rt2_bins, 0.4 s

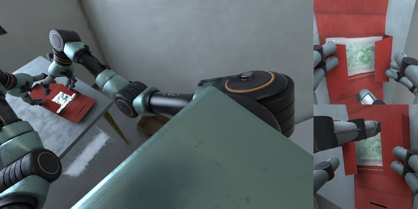R 662 36 858, 14 58 -80, 28 -80 -52, 75, tips 0 -47 146, 12 46 147, -12 45 147. L 690 82 854, 28 -29 -91, 29 -88 37, 82, tips 0 50 146, 12 -49 147, -12 -49 147. Base. Camera 104 -45 1336, 37 -34 -87, -68 -74 0

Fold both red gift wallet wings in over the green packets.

0 129 126 128 128 128 128 101 128 128 128 128 128 128 128 128 127 128 126 123 152 137 126 89 128 128 128 128 128 128 128 128 128 128 128 128
